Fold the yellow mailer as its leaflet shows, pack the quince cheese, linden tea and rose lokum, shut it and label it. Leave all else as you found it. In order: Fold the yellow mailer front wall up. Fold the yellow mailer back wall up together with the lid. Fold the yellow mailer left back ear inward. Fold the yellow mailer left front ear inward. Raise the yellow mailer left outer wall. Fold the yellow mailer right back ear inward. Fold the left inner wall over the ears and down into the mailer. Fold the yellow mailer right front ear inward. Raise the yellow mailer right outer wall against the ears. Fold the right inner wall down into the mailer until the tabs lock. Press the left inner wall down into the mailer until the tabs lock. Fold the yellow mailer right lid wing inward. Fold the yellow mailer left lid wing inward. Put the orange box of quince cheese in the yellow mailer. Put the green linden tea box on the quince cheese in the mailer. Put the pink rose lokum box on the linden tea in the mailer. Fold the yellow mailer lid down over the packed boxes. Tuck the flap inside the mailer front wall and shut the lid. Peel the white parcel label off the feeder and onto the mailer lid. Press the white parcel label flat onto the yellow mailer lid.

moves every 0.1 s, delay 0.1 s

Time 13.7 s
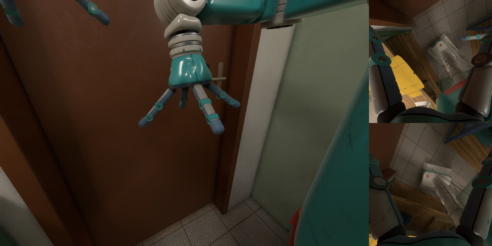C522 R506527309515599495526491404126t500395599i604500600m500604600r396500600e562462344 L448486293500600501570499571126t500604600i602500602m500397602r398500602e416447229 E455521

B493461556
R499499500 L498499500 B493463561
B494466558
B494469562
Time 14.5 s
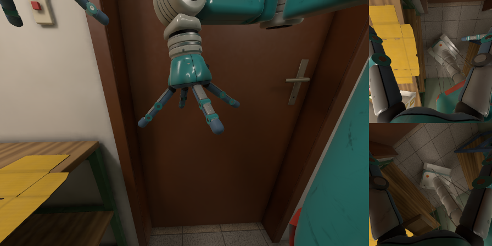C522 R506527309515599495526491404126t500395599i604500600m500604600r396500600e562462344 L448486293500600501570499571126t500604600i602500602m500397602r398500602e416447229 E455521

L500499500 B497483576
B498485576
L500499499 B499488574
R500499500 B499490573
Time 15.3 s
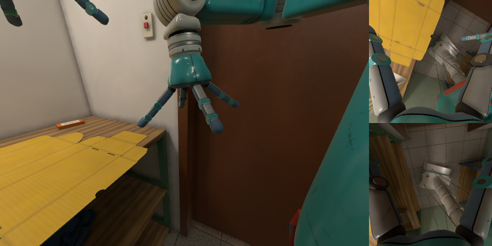C522 R506527309515599495526491404126t500395599i604500600m500604600r396500600e562462344 L448486292500600501570499571126t500604600i602500602m500397602r398500602e415447229 E455521

B502501550
R500499500 B502503545
B502504537
B502506528
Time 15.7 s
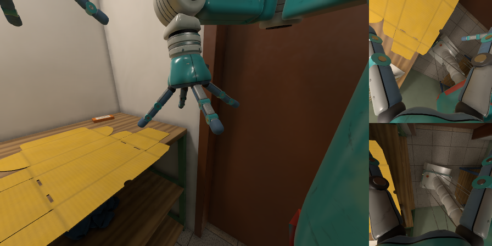C522 R506527309515599495526491404126t500395599i604500600m500604600r396500600e563462343 L448486292500600501570499571126t500604600i602500602m500397602r398500602e416447230 E455521

B501507521
B500508514
R503498498500501500500 L503498499
hold
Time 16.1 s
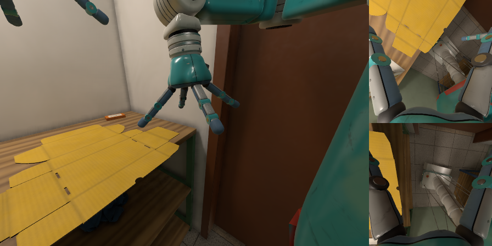C522 R506527309515599495526491404126t500395599i604500600m500604600r396500600e562462343 L448486292500600500570499571126t500604600i602500602m500397602r398500602e416447229 E455521

hold
hold
R500499500
hold
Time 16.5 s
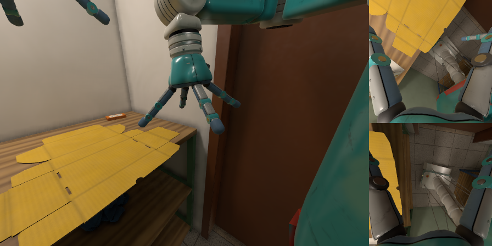C522 R506527309515599495525491404126t500395599i604500600m500604600r396500600e562462344 L448486292500600500570499571126t500604599i602500602m500397601r398500602e416447229 E455521

hold
B500500500 E501500
E515503
E542509
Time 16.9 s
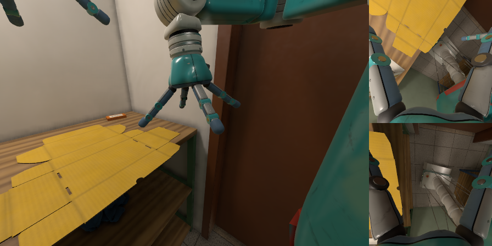C522 R507527309515599495524491403126t500395599i604500600m500604600r396500600e564462343 L449486293500600500571499570126t500604599i602500602m500397601r398500602e416447230 E455521

E573516
E594521
E595521
E575517
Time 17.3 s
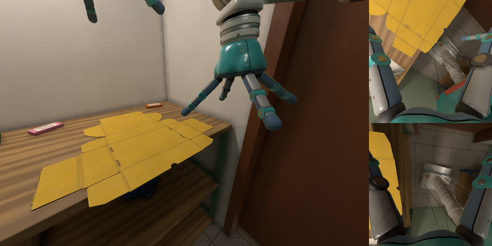C527 R536525301512599490489491401126t500395599i604500600m500604600r396500600e601460314 L476484307501600500591499542126t500605599i602500602m500397601r397500602e423445259 E475526

hold
hold
hold
hold
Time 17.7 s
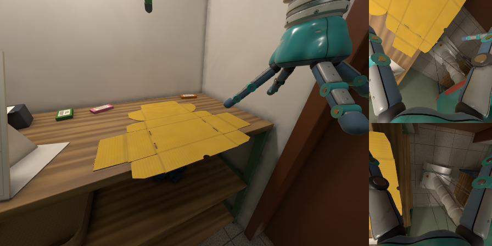C529 R547524295511599488475491404126t500395599i604500600m500604600r396500600e613459298 L488483309501600500596499528126t500605599i603500602m500397601r397500602e429444270 E484528

hold
hold
hold
hold
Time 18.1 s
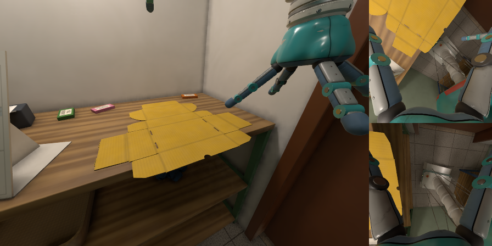C529 R547524295511599488474491404126t500395599i604500600m500604600r396500600e613459298 L489483309501600500596499528126t500605599i603500602m500397601r397500602e429444270 E484528

L502499498500500499500
L504499497499501496500
L507500496498502493500e495501500
L510500494497503491500e494500499
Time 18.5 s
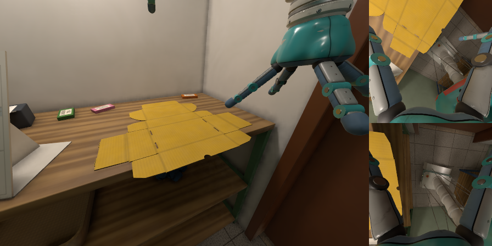C529 R547524295510599488474491404126t500395599i604500600m500604600r396500600e613459298 L490484309505600499596496527126t500605599i603500602m500397601r397500602e429445270 E484528

L513499492497504488500e492501500
L516498490496504485500e489504500
L518495489495504482500e487504499
L520493488495504480500e487504499
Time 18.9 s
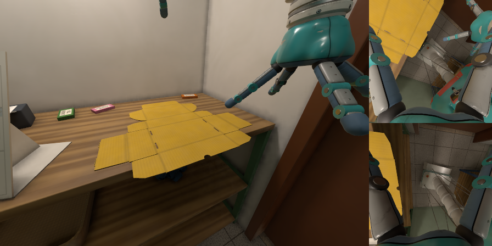C529 R547524295511599488474491404126t500395599i604500600m500604600r396500600e613459298 L498483305528596492594475521126t500605599i603500602m500396601r397500602e424446270 E484528

L522489487494503477500e484505498
L522485486493502474500e482506498
L521479488493500472500e481507498
L520474490493498471500e480507497
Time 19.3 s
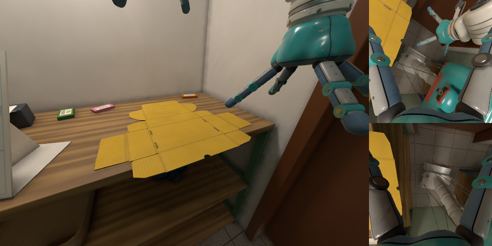C529 R547524295510599488474491404126t500395599i604500600m500604600r396500600e613459298 L507478300556581483582447522126t500605599i603500602m500396601r397500602e419447269 E484528

L518469492492495470500e479507496
L513465496492492470500e478508495
L507462503491489469500e477509494
L501461510490486470500e477509493
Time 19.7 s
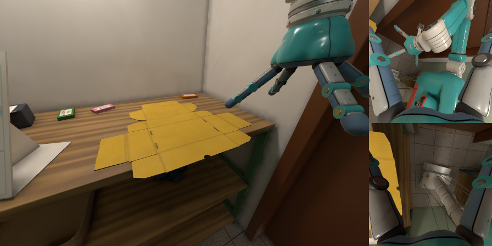C529 R547524295510599488474491404126t500395599i604500600m500604600r396500600e613459298 L514463298587546483549420535126t500605599i603500602m500396601r397500601e410450268 E484528

L494463517489482472500e476511492
L487467523487478474500e476510491
L479474529485476477500e475511489
L472483534484474480500e477511489
